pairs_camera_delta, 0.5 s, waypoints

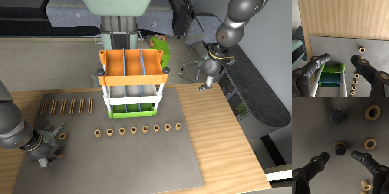R -364 214 580, -10 51 85, -11 -86 50, 41, tips 0 -30 145, 23 103 129, 0 28 146, -23 103 129. L 235 -63 642, -9 56 82, 11 83 -55, 38, tips 0 29 145, 23 -103 129, 0 -27 147, -23 -102 129. Base. Camera 1458, 9 -56 -82

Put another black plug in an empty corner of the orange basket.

R: position x=+2 y=+1 z=-1 grip=+1 thumb thumb_x=+0 thumb_y=-1 thumb_z=+1 index index_x=+0 index_y=+0 index_z=+1 middle middle_x=+0 middle_y=+1 middle_z=+0 ring ring_x=+0 ring_y=+0 ring_z=+0 | L: position x=+0 y=+0 z=+0 grip=-1 thumb thumb_x=+0 thumb_y=+0 thumb_z=+0 index index_x=+0 index_y=+1 index_z=+0 middle middle_x=+0 middle_y=+0 middle_z=+0 ring ring_x=+0 ring_y=+0 ring_z=+0 | base forward=+0 left=+0 turn_left=+0.0
